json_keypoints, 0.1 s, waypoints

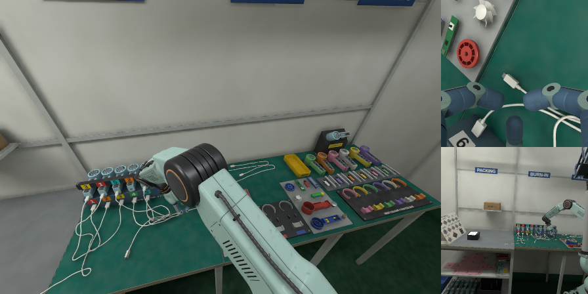R 531 66 67, -13 -50 -86, 23 82 -52, 22, tips 0 -20 132, 16 9 132, -17 9 132. Base. Camera 50 169 731, 71 -38 -59, -47 -88 0
{"arm": {"points": [546.4, 126.1, 170.1, 525.9, 48.6, 78.4, 535.8, 83.4, 56.5], "thumb": [0.0, -19.8, 132.1], "index": [16.1, 9.1, 132.0], "middle": [-16.6, 9.4, 131.6]}, "base": [0.0, 0.0, 0.000]}

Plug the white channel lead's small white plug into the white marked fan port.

{"arm": {"points": [546.9, 120.0, 158.3, 529.9, 49.8, 61.8, 535.1, 68.9, 49.8], "thumb": [0.0, -14.2, 128.5], "index": [8.2, 5.0, 126.3], "middle": [-9.3, 5.4, 126.4]}, "base": [-0.1, 0.1, 0.000]}
